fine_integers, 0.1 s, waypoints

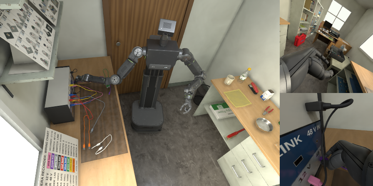R 85 -817 59, 17 -66 -73, -97 -25 1, 0, tips 14 31 104, 13 50 105, 6 38 53, -8 36 47, -18 35 43. L 501 184 202, 56 -74 -37, -76 -64 11, 13, tips 13 -21 104, 13 -57 105, 5 -36 63, -8 -34 55, -18 -33 50. Base. Camera 1243 -267 1282, -65 7 -76, 1 100 8
8491,-81712,5858,20330,-15634,7960,0,1431,3141,10362,1318,4955,10507,573,3806,5274,-817,3576,4700,-1830,3492,4281,50082,18362,20174,20480,-8609,13039,1288,1277,-2123,10417,1268,-5711,10523,541,-3631,6257,-832,-3386,5526,-1817,-3307,5005,0,0,0

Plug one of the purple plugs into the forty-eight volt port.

8434,-81506,5845,20433,-15665,7912,0,1885,5389,9295,1878,2556,9311,569,3760,5315,-833,3418,4826,-1750,3342,4444,50121,18227,20184,20482,-8597,13070,1334,1272,-2123,10417,1255,-5685,10520,534,-3714,6193,-832,-3388,5535,-1801,-3329,4925,-27,1,-3
